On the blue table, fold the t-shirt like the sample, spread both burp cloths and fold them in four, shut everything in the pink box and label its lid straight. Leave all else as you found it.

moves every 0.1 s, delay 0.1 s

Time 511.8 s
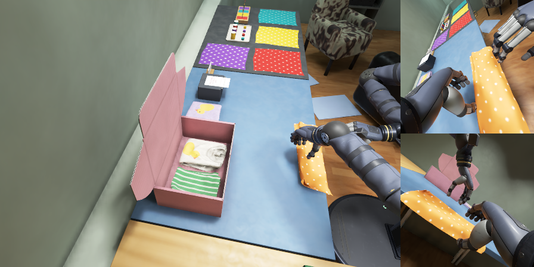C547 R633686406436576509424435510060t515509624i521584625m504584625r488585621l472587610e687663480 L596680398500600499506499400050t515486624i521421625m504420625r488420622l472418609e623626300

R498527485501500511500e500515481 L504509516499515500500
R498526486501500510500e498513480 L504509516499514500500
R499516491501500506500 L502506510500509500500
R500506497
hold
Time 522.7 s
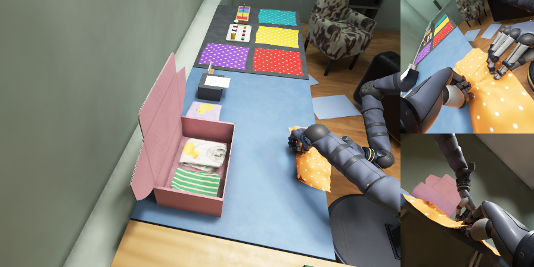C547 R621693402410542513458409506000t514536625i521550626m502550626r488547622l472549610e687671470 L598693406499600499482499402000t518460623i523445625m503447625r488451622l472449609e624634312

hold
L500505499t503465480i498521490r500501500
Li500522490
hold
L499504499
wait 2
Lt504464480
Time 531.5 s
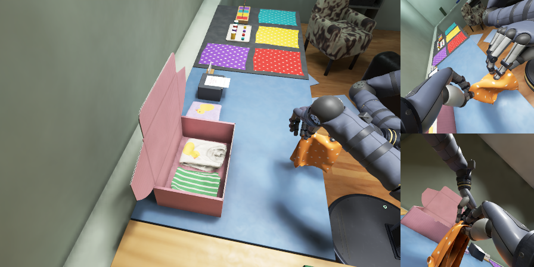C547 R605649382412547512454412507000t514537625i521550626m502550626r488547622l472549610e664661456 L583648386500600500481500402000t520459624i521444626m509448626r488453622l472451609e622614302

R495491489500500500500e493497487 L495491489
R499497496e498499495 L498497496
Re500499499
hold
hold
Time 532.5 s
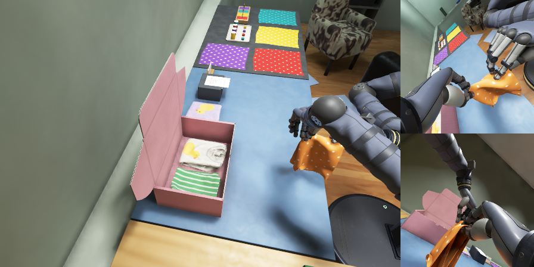C547 R603646378412547512454412507000t514537625i521550626m502550626r488547622l472549610e661659450 L581645382500600500481500402000t520459624i521444626m509448626r488453622l472451609e622612299

R501510503 L501510503
R501520507 L502520506500500499500
R502521511 L503522511
R503517514 L503517515
R504514518e509501518 L505513519e498502512
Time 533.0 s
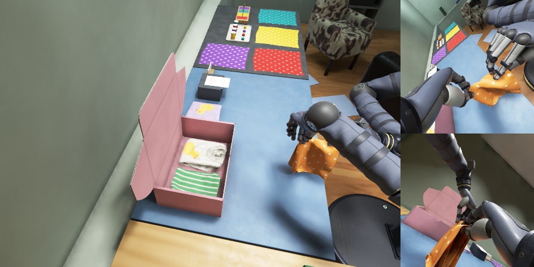C547 R604653381413547512454412507000t514537625i521550626m502550626r488547622l472549610e664662453 L581653385501600500481500402000t520459624i521444626m509448626r488453622l472451609e622616301

R505511522e509499521 L505512521
R505512522500501499500e510499521 L505512522
R504514521500501498500 L504513521
R503514519500500498500 L504514519
R504515518 L504516518
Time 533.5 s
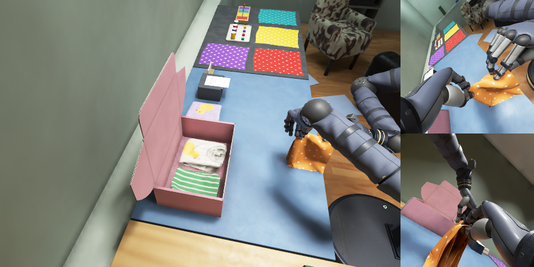C547 R606660392413548513452412507000t514537625i521550626m502550626r488547622l472549610e670662464 L584660396501600500481500402000t520459624i521444626m509448626r488453622l472451609e621618309

R504516518500500499500 L504516518
R504516518499500498500 L504516518
R504517518499500498500e511497516 L504516518
R503517517500500498500 L504517517
R503516517500500498500 L503518517
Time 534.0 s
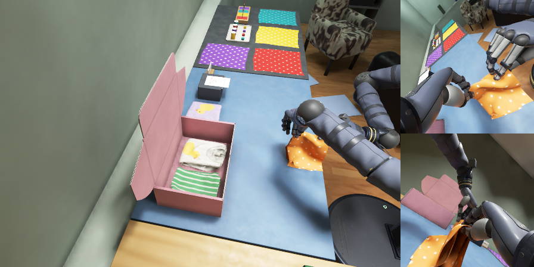C547 R608669402415551512450414507000t514537625i521550626m502550626r488547622l472549610e677662473 L586669406501600500481500402000t520459624i521444626m509448626r488453622l472451609e621623317

R503517516500500498500 L503518516
R504517516500500498500 L504518516500500501500
R504517516500500498500 L504518516
R503516517500500498500 L503517517
R503515518499500498500e509494512 L503516518
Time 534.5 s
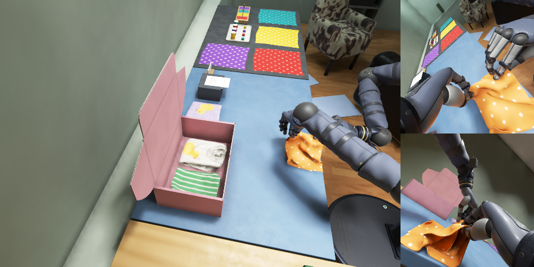C547 R610679411417554512447416507000t514537625i521550626m502550626r488547622l472549610e684661480 L588679415500600500481500402000t520459624i521444626m509448626r488453622l472451609e622628325

R504515519499501497500 L504516518
R504514519500500497500 L504515519e504503520
R504513519500500497500 L504513519
R504512520500500497500 L505512520
R504510521500500497500 L505512521
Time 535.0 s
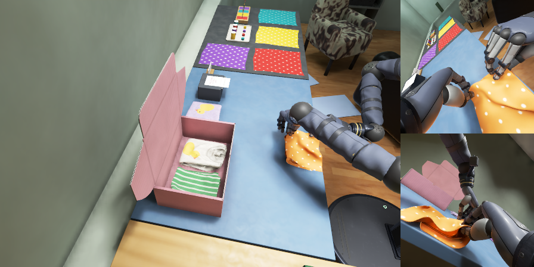C547 R612686421419558512442419508000t514537625i521550626m502550626r488547622l472549610e690658487 L590687426500600500481500402000t520459624i521444626m509448626r488453622l472451609e624630336

R504508522499500498500 L504510522
R505506522499500498500m503488494 L504508522
R505505521500500497500e510488513 L505506521
R503503513e505491508 L503504513
R501501505e501497502
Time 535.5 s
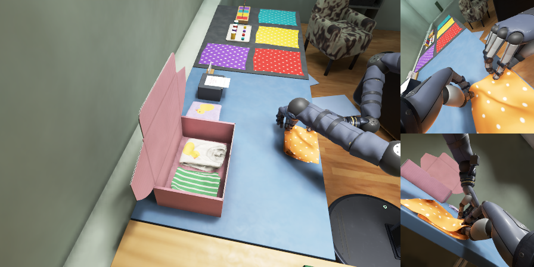C547 R614691433422562511439422509000t514537625i521550626m502549626r488547622l472549610e697652495 L592692437500600500480500402000t520459624i521444626m509448626r488453622l472451609e629632350

hold
L500500499
hold
R500500500
R499499500t505536482i498482491m503492494r500503500l500502500
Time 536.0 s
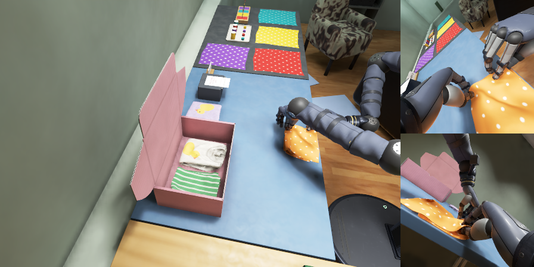C547 R614691433422562511439422509000t514537625i521550626m502549626r488547622l472549610e697651495 L592692437500600500481500402000t520459624i521444626m509448626r488453622l472451609e630632351

R498498500t502515494i500499499m502505500r499509501l499510500 L500500500
R498497500t501496499i500510500m501512500r500512500l500515500
R498496500t501491499i499514500m501513499r500515501l500513500
R497496500t501488500i499514499m501511499r500510500
R497497500t500493500i500506499m501505500l501504500
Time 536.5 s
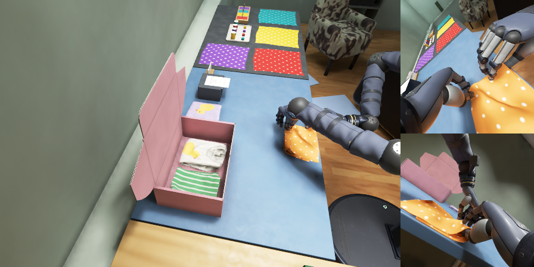C547 R613689433422562511439422509014t515533624i521562626m503562625r487562622l472564610e697651495 L592692437500600500481500402000t520459624i521444626m509448626r488453622l472451609e630632351

Rt500498501m500501501r500501499
R500499500t500501500i500498500
Rt500501500m500499500
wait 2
R508500499
R516500498
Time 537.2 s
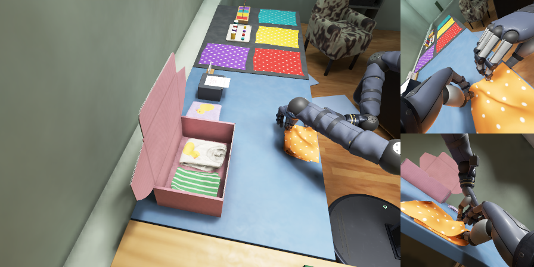C547 R613689433422562511439422509020t515529624i521564625m504565625r487564621l473567610e697651496 L592692437500600500481500402000t520459624i521444626m509448626r488453622l472451609e630632351

R519500497500500501500
R518500496
R517500496
R516500496e504500501
R516500496499500498500e503500501
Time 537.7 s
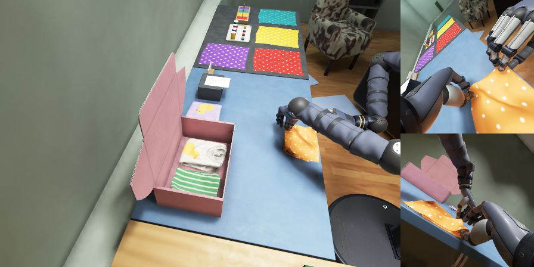C547 R622688432422561511439421509020t515529624i521564625m504565625r487564621l473567610e701652496 L592692437500600500481500402000t520459624i521444626m509448626r488453622l472451609e630632351

R516498495499500497500e504500502
R515496495499500495500
R514493494499500493500
R513491493499500492500
R513489493499500492500
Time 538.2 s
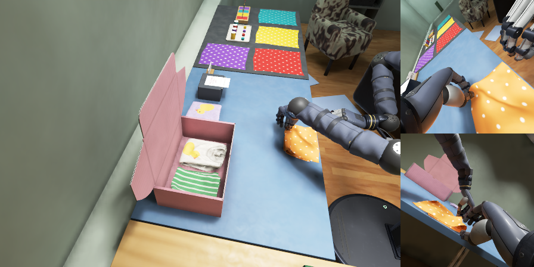C547 R631687429427567510434426510020t515529624i521564625m504565625r487564621l473567610e703652497 L592692437500600500481500402000t520459624i521444626m509448626r488453622l472451609e630632351

R512488493499500492500
R511488493499500493500
R507492495500500495500
R503497498500500498500
R500500499
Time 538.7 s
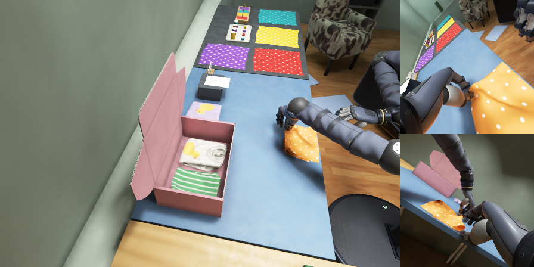C547 R637682426436576509424435511020t515529624i521564625m504565625r487564621l473567610e703651498 L592692437500600500481500402000t520459624i521444626m509448626r488453622l472451609e630632351

hold
hold
hold
Lt500469483i498520490m496512493r500498500l500499500
Lt497486493i499508496m496501497r499492500l499493501
Lt495507500i498494499m498490499r500483500l499483501
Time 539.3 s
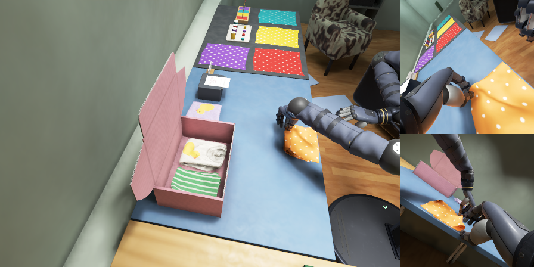C547 R637682426436576509424436511020t515529624i521564625m504565625r487564621l473567610e703651498 L592692437500600500481500402000t521459624i524444626m507447627r488452622l472451609e630632351

Lt494515501i496489500m501485500r500486500l500482500
Lt496518502i498489500m500485500r501492499
Li499493500m500493500r500494500l501494499
Lt500504500i499498500
Lt500499500i500501500m500501500
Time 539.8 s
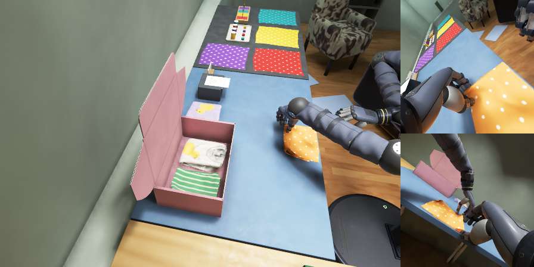C547 R637682426436577509424436511020t515529624i521564625m504565625r487564621l473567610e703651498 L592692437500600500481500402028t515474625i521432625m504432625r488436621l472431609e630632351

hold
Lt500499500
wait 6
L500492500
L500484500
L500482500
